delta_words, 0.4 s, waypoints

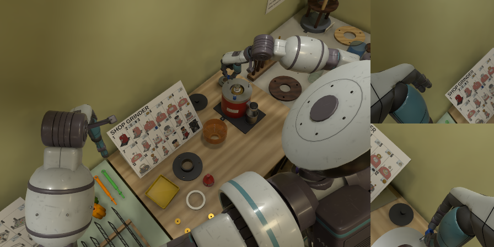R 134 979 884, -4 100 6, -84 -7 54, 0, tips 23 44 153, 25 73 156, 9 56 79. L -342 699 411, 0 100 0, 45 0 -89, 119, tips 21 14 152, 30 -130 154, 6 -130 154. Base. Camera 1208, -7 85 53, 100 9 0

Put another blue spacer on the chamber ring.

R down 13 tipaway 0 close 1t502515495i503483494m500499501 L left 1 away 1 B500500500
